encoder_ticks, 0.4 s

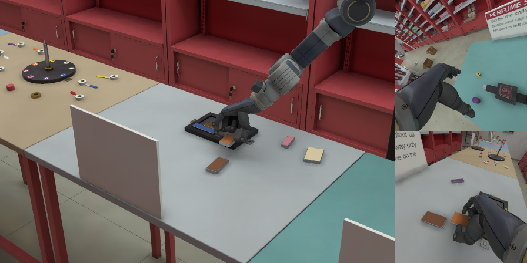R joints 67 42 -74 98 -2 -93 111, 513 -424 861, 47 -2 -88, -6 -100 0, 18, tips 17 24 107, 17 69 108, 7 45 62, -10 43 56, -22 42 51. L joints -28 81 53 95 -66 -92 -20, 539 329 1088, 3 0 -100, -81 -58 -2, 96, tips 15 12 123, 21 -106 124, 4 -106 125, -13 -107 122, -28 -104 102. Torso joints 546. Base. Camera 1800 213 1695, -76 -43 -49, -49 87 -2
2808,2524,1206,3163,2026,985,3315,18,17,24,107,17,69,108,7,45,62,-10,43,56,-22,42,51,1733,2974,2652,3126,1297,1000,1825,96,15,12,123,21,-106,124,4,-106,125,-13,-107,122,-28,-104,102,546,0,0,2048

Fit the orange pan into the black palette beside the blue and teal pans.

3013,2463,1145,3249,1994,997,3267,3,17,28,105,18,63,106,7,45,62,-10,43,55,-21,41,51,1734,2975,2651,3124,1297,1000,1826,96,15,12,123,21,-106,124,4,-106,125,-13,-107,122,-28,-104,102,546,0,0,2048
